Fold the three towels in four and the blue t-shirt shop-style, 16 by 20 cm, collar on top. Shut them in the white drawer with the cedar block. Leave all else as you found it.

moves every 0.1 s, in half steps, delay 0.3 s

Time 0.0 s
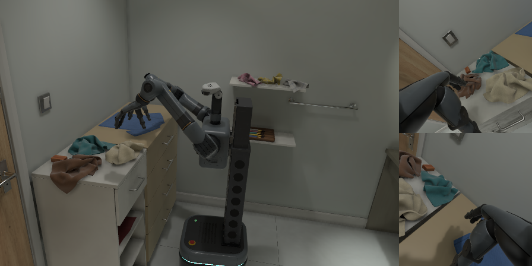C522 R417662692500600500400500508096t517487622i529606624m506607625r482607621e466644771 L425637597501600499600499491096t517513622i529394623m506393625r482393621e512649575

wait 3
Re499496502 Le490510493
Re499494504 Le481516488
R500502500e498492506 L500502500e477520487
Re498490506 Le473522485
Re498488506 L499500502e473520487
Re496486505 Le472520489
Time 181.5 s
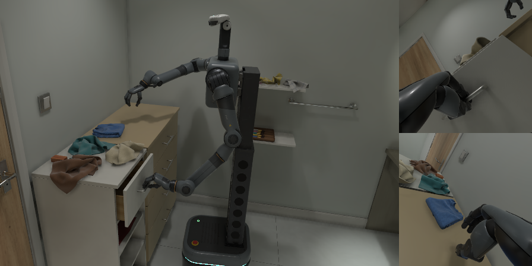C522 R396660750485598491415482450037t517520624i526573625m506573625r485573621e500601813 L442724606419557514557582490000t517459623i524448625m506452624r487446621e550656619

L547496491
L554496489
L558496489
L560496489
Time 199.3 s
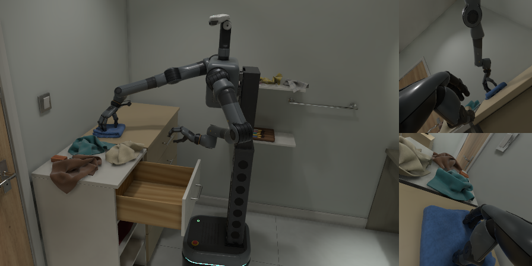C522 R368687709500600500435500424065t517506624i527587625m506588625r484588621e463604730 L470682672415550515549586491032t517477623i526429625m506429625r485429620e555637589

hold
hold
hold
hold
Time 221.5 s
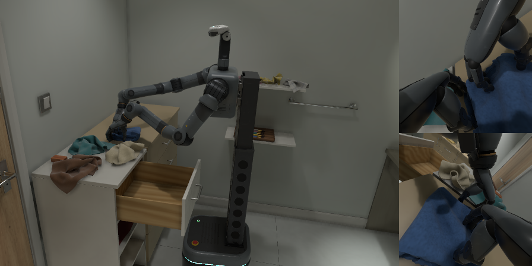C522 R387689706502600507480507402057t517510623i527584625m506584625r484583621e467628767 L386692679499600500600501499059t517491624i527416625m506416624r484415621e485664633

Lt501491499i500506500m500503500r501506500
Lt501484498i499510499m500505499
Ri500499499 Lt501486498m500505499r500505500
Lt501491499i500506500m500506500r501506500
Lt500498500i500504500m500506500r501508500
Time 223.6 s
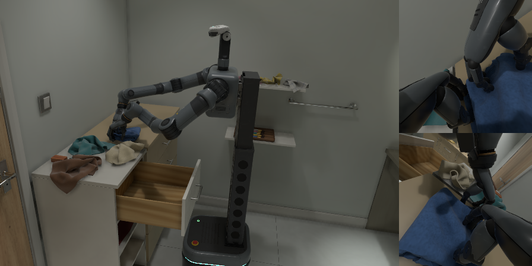C522 R387689706502600507480507402057t517510623i527584625m506584625r484583621e466628767 L386692680499600500600501499034t517479624i526429625m506429624r486434621e470644610

L502456492500504506500t500513499r499486500
R502502501 L514458490501510511500r499487499
R504502499i500500501 L529464488502516515500
R505502497500502500500 L545468484503520518500
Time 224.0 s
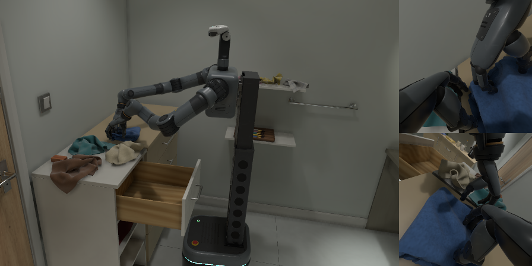C522 R387690706501600507480507402057t517510623i527583624m506584625r484583621e466628767 L386686678498600500600502498065t517494624i527412625m506413625r484418622e467638607

R507502498 L556472482503520518500e545488436
R509502499t501500500e501496509 L565478480503518518500e550486438
R511502497 L566484483503518518500
R511502497501502498500 L563490486505518518500
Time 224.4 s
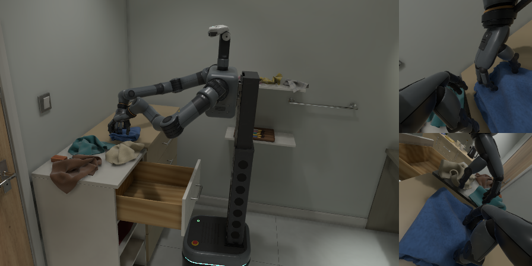C522 R387690706501600507479507403057t516510623i527583625m506584625r484583621e467628768 L393678676486599502598514486073t517498623i528409625m506409624r483409621e473636597

R511504497 L560496487505516518500
R511504497500504500500 L558498489507514519500
R514502496 L556500488509512519500
R518502497500502500500 L557500490511512520500
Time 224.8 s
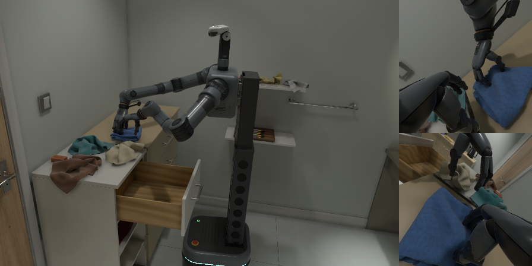C522 R390690705502600507478507403057t517510623i527583625m506584625r484583621e467628770 L406674672473596508592528473073t517498623i528409625m506409624r483408621e485634584

R520502498500502500500i500501500 L557500490510510522500e571500472
R520502496501504498500t500500501 L558502489510510522500
R521504494 L557504490511512520500
R523504494500502500500 L555504490511512520500
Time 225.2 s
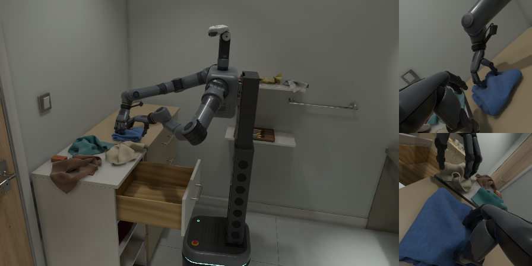C522 R393690704501600507476507403057t517510623i527583625m506584625r484583621e469629773 L419673670459590517584544467073t517498623i528409625m506409624r483408621e500634576

R525502493500502500500 L555504490510512522500
R527502494500504500500 L555504492510510522500e600522508
R527504494501504498500t499501499 L555508492509506519500e603526519
R527504494502504499500 L556518496507496517500e598528528
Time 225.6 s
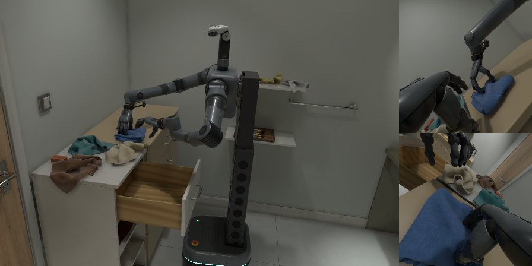C522 R397690703502600507473507404058t517510624i527584625m506584625r484583621e471630776 L431673669447581527572559464073t517498623i528409625m506409624r483408621e518635572

R532504491501504498500 L559526499507488517500e576518525
R536504492500504500500 L559530506507484517500e549510517
R538504491500504500500i500500499 L557534511507484517500e532512518
R539504489501506498500t501499500 L554538516508486515500e526522525
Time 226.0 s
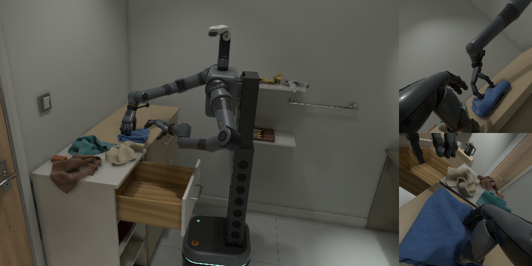C522 R402690702502600507471507405057t516510624i527584625m506584625r484583621e473632780 L442674668438571533563570466073t517498623i528409625m506409624r483408621e540640576

R541504488501506498500 L550540522508486515500
R541502488501504498500 L540540525506484514500
R543502490501504498500 L532536531505482512500
R540504491500506500500i500500501 L523534534503482509500
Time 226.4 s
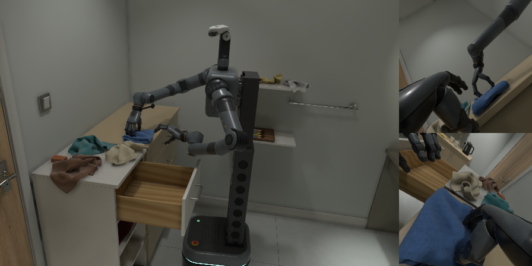C522 R411690699502600507466507406057t516510623i527583624m506584625r484583621e477633784 L456682671424559528555580479073t517498623i528409625m506409624r483408621e549643580

R534504492500506500500 L519536533503484505500
R488500507500498500500 L496500501498500499500
hold
hold
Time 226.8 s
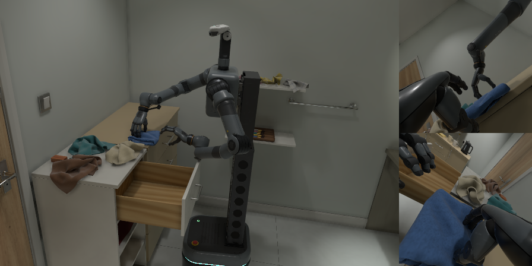C522 R420689697502600506463507407058t517510623i527584624m506584625r484583621e480635787 L461684675416550522549586487073t517498623i528409625m506409624r483408621e553651589

hold
R502500499 L502500499
hold
hold
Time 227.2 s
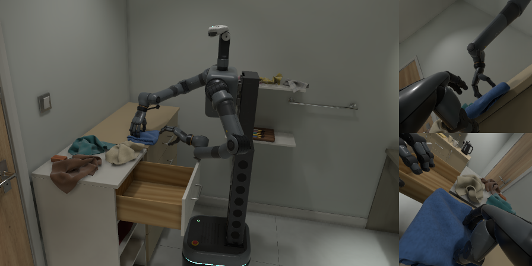C522 R417689698502600506464507407057t517510623i527583625m506584625r484584621e480635787 L460684675417551522549586487073t517498623i528409625m506409624r483408621e553652589

L498500499
R498502499 L500498500
Re501494496 L500492500e501492502
Re501490496 L500486500e501484502
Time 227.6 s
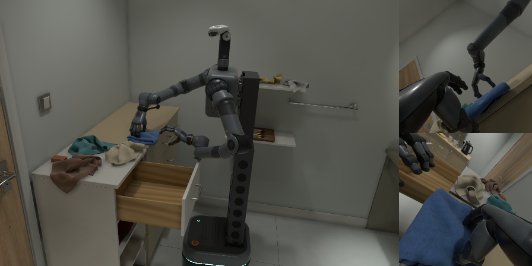C522 R418689698502600506464507407057t517510623i527583625m506584625r484584621e480635787 L460684675417551522549586487073t517498623i528409625m506409624r483408621e553651589

Re501486496 L500482500e499480502
Re504486495 L500478500e500476500
Re504484495 L500472500e500472500
Re504480493 L500468500e500468500
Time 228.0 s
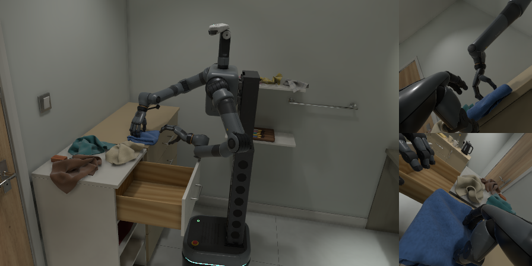C522 R418689697502600506464507407057t517510623i527583625m506584625r484584621e480634787 L460682675417551522549586487073t517498623i528409625m506409624r483408621e553650589

Re505478491 L500466500e500464500
Re505476491 L500462500e498460499
R499504502e505474491 L500460500e498460499
Re505474489 L500458500e500460500
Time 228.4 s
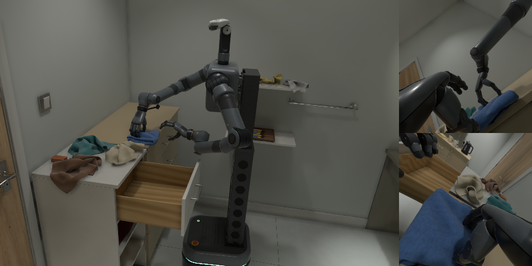C522 R417689697502600506464507407057t517510623i527583625m506584625r484584621e481630785 L460675675417551522549586487073t517498623i528409625m506409624r483408621e553644589

Re505474489 L500458500e500460500
Ri500501499e504474489 L500458500e500460500
R500502500e504474489 L500460500e500460500
Re504474487 L498462499e500460500
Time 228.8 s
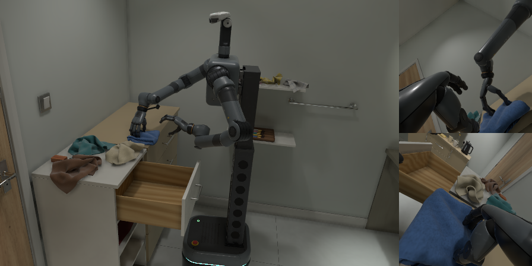C522 R417689697502600506464507407057t517510623i527583625m506584625r484584621e482624783 L460666675417551522549586487073t517498623i528409625m506409624r483408621e553635589

Ri500501500e504474487 L498464499e499460502
Re504476487 L500466500e499464502
Ri500500501e504480489 L500470500e500470500
R499500502e503482490 L500474500e500474500
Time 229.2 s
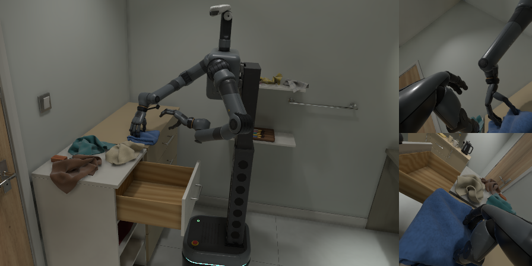C522 R417689697502600506464507407058t517510623i527584624m506584625r484584621e482618781 L460658675417551522549586487073t517498623i528409625m506409624r483408621e553626589

Re500486492 L500478500e500480500
R500500500e500490494 L500484500e500486500
Re501494496 L500490500e500490500
L500494500
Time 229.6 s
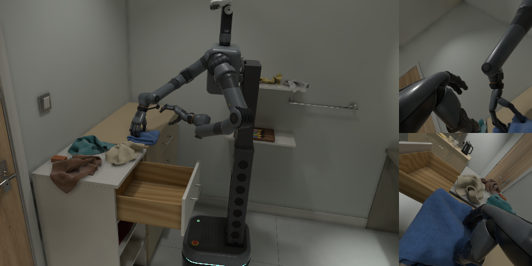C522 R418689698502600506464507407058t517510623i527584625m506584625r484584621e483613779 L460651675417551522549586487073t517498623i528409625m506409624r483408621e553618589

hold
hold
L498510501501498498500
Rm500499500 L496520505
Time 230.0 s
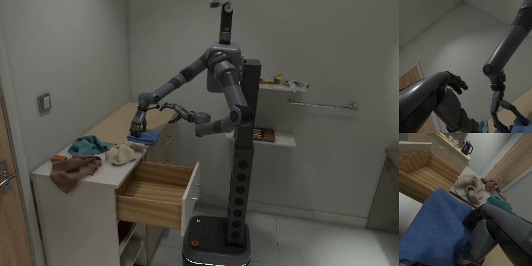C522 R418689697502600506464507407058t517510623i527584625m506584625r484584621e483612778 L460649675417551522549586487073t517498623i528409625m506409624r483408621e553616589

R502500501501502498500 L496530507499498496500
R504502499 L495540509498498493500
R504502499 L495546511498498493500
R507502498500502500500 L496548511498498493500
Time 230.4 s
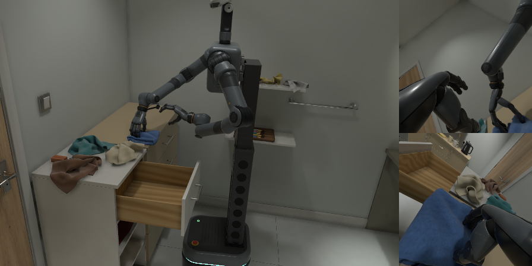C522 R418689697502600506464507407058t517510623i527584625m506584625r484584621e483612778 L460652676417551521550586488073t517498623i528409625m506409624r483408621e553617590

R507502498 L496550511498496493500
R507500498 L494550513499496491500
R507500498 L494548513499498491500
R507502498500502500500 L496548513500498494500
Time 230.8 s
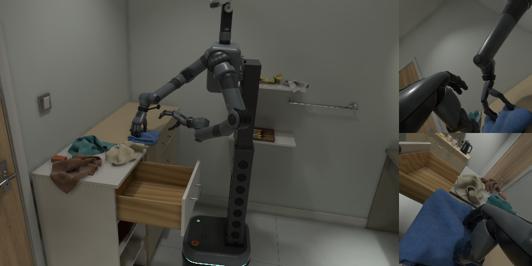C522 R419689697503600506463507408057t517510623i527584625m506583625r484583621e484612778 L459663678419556518555583487073t517498623i528409625m506409624r483408621e552622595

R509502499 L495548515500496494500
R511500499502502501500m500501500 L495548515498496493500e500520535
R511502497 L495544515498496493500
R509502499501502498500 L496538513
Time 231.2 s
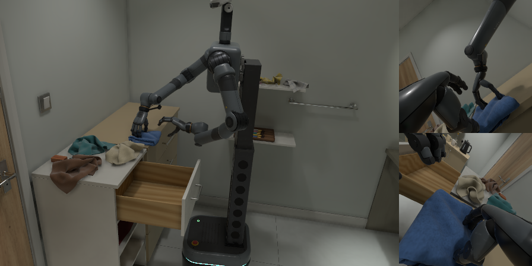C522 R420689697503600506462507408057t517510623i527584625m506583625r484584621e485613779 L458674681422560516559580488073t517498623i528409625m506409624r483408621e550626600

R507502498i500499500 L497528510499498496500
R505502497 L498520506
L499510504
hold
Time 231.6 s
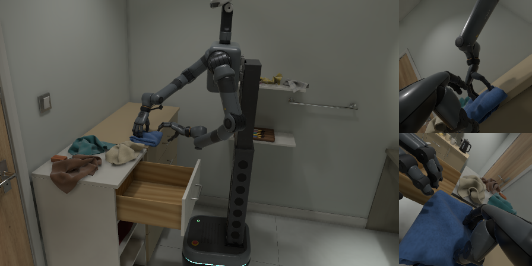C522 R422689697503600506460507409058t517510623i527584625m506584625r484584621e486614779 L457683684424563513562578489073t517498623i528409625m506409624r483408621e548630607

Rm500499500
hold
hold
L496508499
Ri500500499 L492516500
